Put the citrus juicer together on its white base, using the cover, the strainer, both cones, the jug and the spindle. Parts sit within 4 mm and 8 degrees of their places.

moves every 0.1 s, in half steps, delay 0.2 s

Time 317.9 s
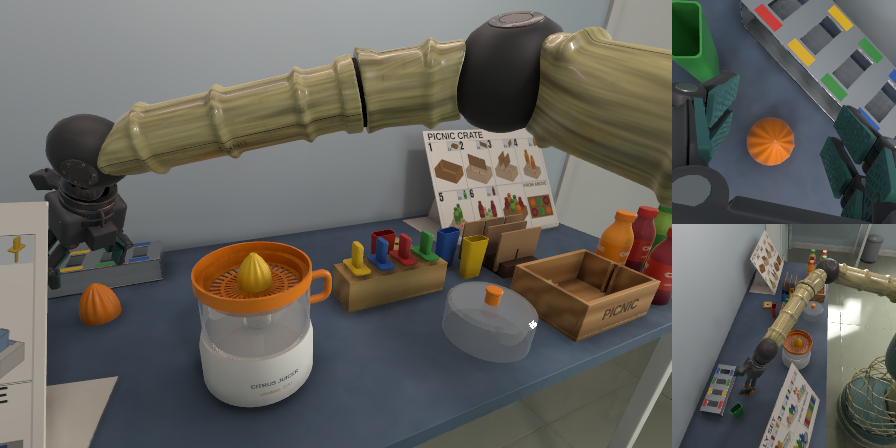C522 R401569372453583531555500583080e545497350

R506548497
R504554499
R501552499
R500540497
R500528500
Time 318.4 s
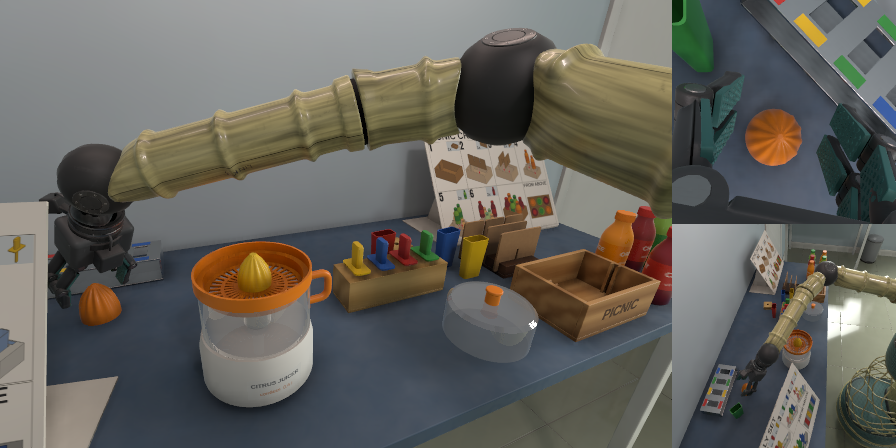C522 R402579371453583531555500583074e545501351

R500518500
R500510500
hold
R500500497500500500460
R500500497500500500460
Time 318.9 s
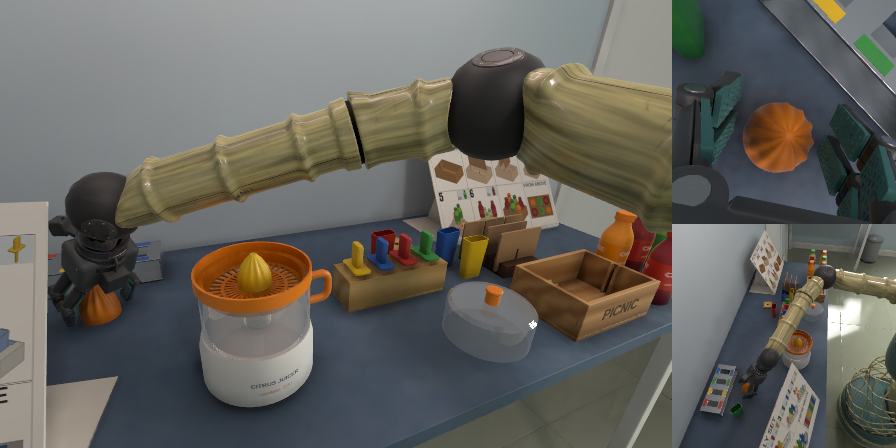C522 R402586371453583531555500583074e544505351

R500500500500500500460
R500500500500500500490
R500500500500500500490
R500500500500500500490
hold
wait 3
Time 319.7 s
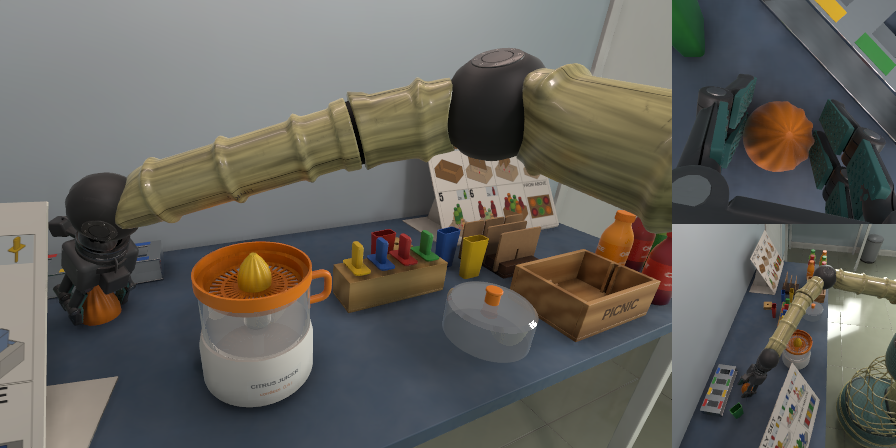C522 R402587371453583531555500583057e544505351

R500492500
R500480500
R501466499
R504454496
R513444496
R524436493
R535430488
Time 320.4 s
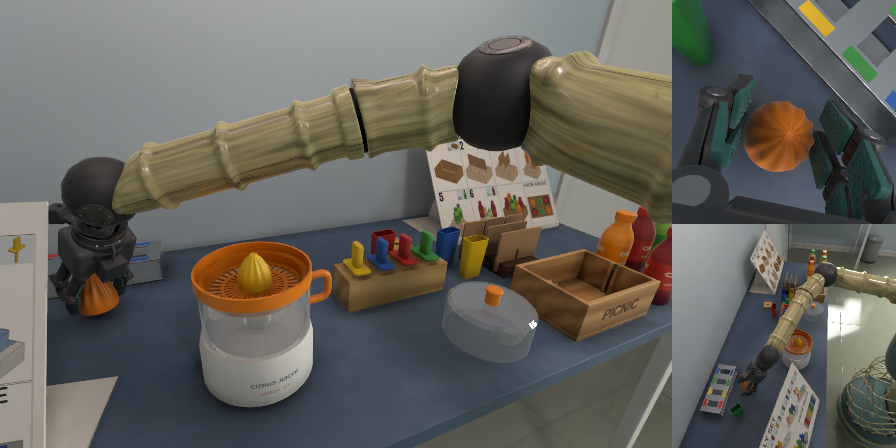C522 R402580371453582531555500583057e546501351

R547428482
R562434478
R574440475e573456515
R582444472
R585446469
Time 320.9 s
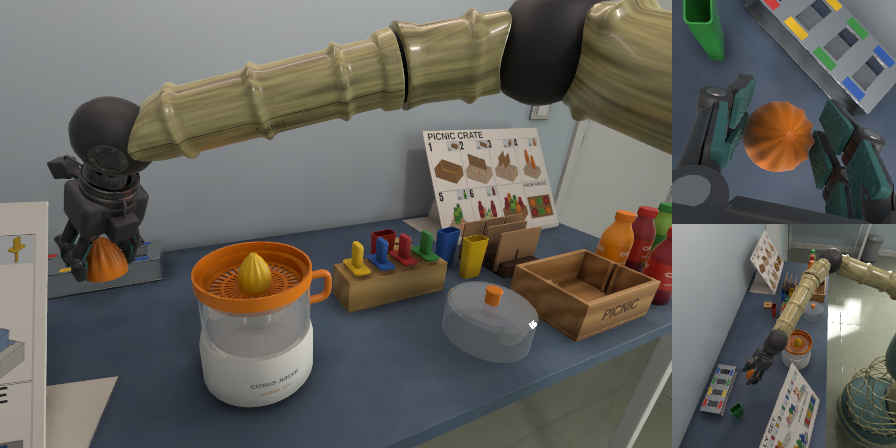C522 R413562367453582532556500583057e558488353

R586448468
R586448468
R588450469499502499500
R588450469
R586448468
